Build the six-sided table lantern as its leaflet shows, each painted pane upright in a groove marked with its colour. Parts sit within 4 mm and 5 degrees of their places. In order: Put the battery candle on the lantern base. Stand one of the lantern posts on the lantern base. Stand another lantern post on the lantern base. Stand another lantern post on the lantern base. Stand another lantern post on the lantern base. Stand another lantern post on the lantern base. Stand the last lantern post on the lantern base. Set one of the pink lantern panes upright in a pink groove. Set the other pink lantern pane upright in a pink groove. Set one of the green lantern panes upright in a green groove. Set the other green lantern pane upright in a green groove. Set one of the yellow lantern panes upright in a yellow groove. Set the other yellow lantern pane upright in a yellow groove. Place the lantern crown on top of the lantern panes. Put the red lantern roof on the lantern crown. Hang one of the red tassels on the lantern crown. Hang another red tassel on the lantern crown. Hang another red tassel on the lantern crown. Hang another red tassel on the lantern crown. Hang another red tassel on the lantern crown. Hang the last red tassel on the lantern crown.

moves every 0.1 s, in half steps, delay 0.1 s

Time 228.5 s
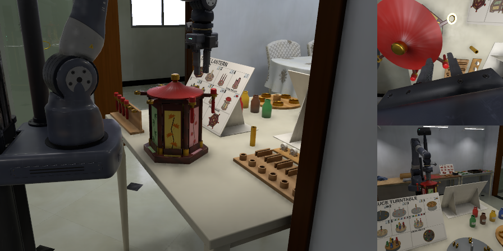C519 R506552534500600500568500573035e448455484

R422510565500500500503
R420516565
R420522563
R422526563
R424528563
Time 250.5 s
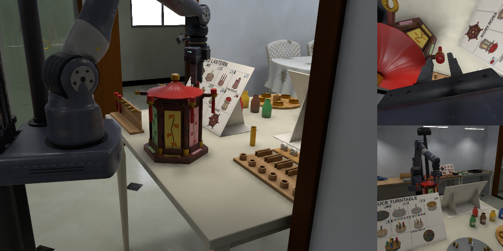C519 R507562551500600500547500589035e455462496

R466470525
R444484541
R428498552
R419508559
R418516564
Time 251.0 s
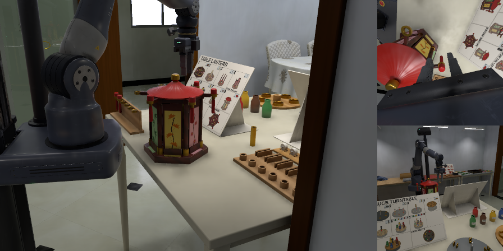C519 R493558562500600500546500589035e449461500

R420520561500500500503
R418522562
R418524562
R420526561
R422528561
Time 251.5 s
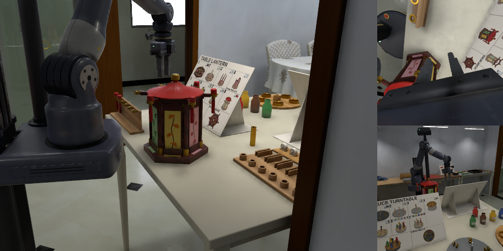C519 R471564579501600500547500588038e442465511

R420528561
R421528559
R421530559
R421532559
R421534559
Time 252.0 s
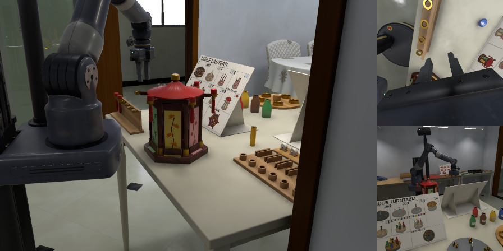C519 R449573596501600500547500589038e434474525

R423534559
R423534559
R427536556
R439532546
R452526537
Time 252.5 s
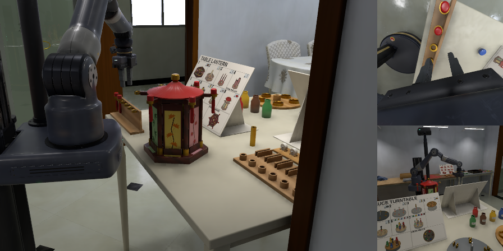C519 R430582611501600499547500588038e427484535

R468518524
R482514511500500500500
R492506503
hold
hold
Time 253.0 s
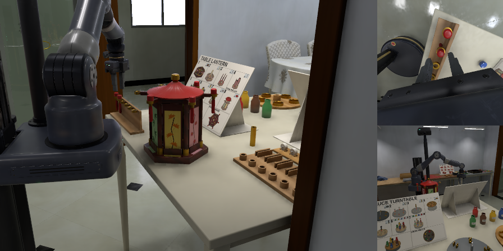C519 R422587617501600499547500589038e423492540

hold
hold
R502498500
hold
R502500498
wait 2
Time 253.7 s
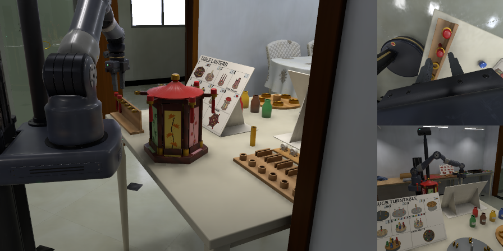C519 R422587617501600499547500589038e423492540

hold
R502508498
R502518498
R500532498
R500540498
R500534498
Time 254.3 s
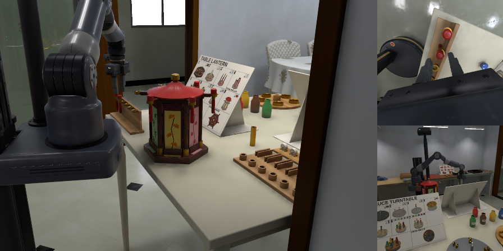C519 R422592617501600499547500589038e423495542

R500520498
R500508500
R500502500500500502500
hold
hold
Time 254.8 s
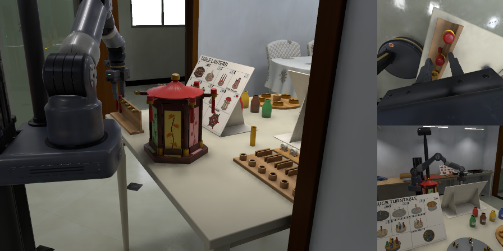C519 R422596617500600499547500589038e423496543

R499498496500500500473
hold
hold
hold
hold
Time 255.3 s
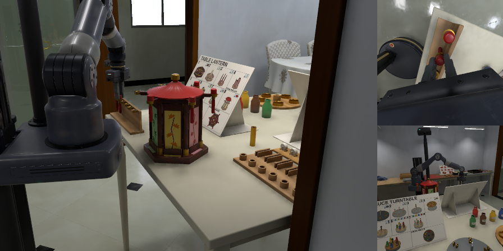C519 R422596617500600499547501589019e423496543

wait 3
R502486498
R502474498
R500460498
R500450500
R500444498
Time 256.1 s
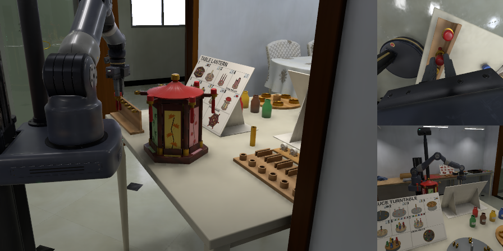C519 R422590617500600500547500589019e423493541

R502444498
R501444496
R503440491
R509432472500498500500
R520424452500494500500
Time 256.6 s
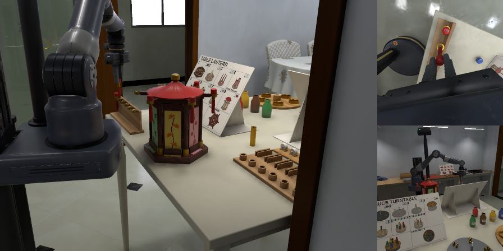C519 R423574616500600500546500589019e424484535

R526428432500494500500
R530436419500494500500
R533442413498492500500
R533448411498492500500
R534454408498492500500
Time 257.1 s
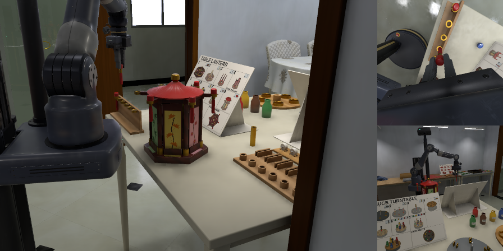C519 R429558599500600500541500591019e427468519

R535456404500492500500
R537460404500490500500
R537464404498490498500
R539466403498492498500
R539468401500492500500
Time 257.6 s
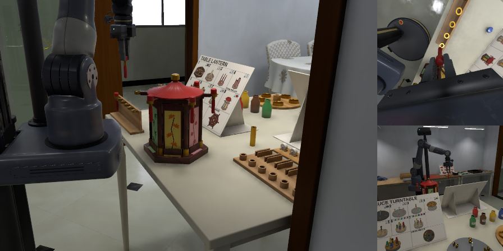C519 R440546571500600500533500595019e429454490

R537472400500492500500
R537476400498490500500
R538482397498490500500
R539488401498492500500
R536496406498492498500
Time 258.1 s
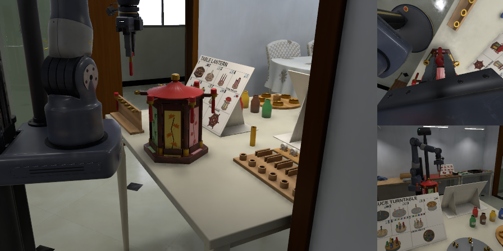C519 R450539544499600500525500597019e425449467

R534508417500492498500
R524522441
R514532465498498500500
R507530484498498500500
R503524495
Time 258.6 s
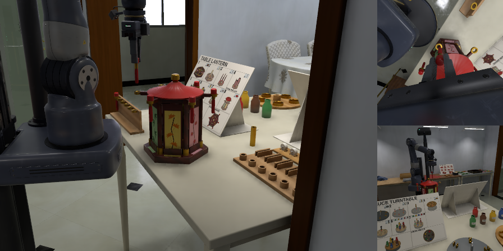C519 R457544528499600500520501598019e422449460

hold
R500504498
hold
hold
R502502498
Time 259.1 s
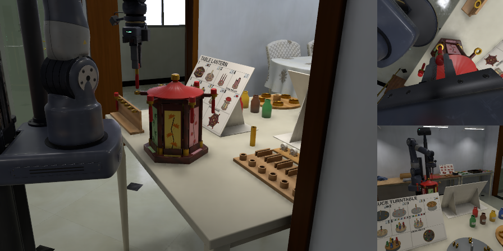C519 R457547527499600500520500598019e423449460

R504508497
R504512497
R502514498
R500518498
R500524498
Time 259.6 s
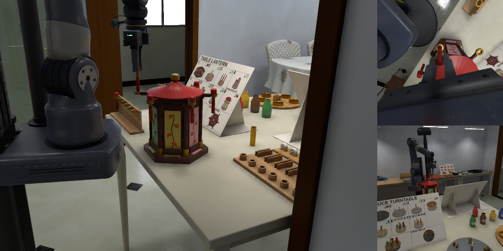C519 R457550527499600500520500598019e424449462

R500532498
R500538500
R500540500
R502540500
R502536498
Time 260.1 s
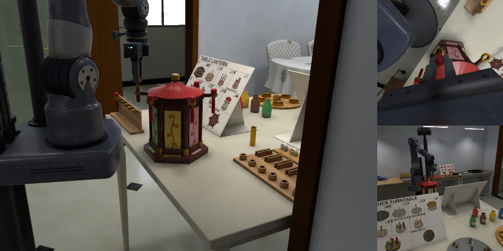C519 R457561527499600500520501598019e427450468

R500528498
R500520498
R500514498
hold
hold
